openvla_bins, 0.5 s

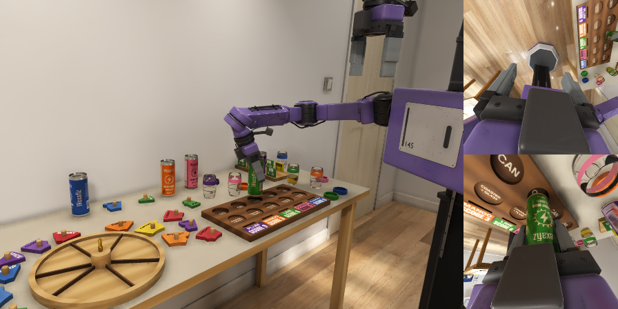R 91 68 1170, 34 89 32, -24 -24 94, 55. L 295 -177 702, -4 97 25, -24 -25 94, 94. Base. Camera 466, 4 -97 -25

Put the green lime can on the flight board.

128 128 128 128 128 128 134 128 128 128 128 128 128 255 128 128 128
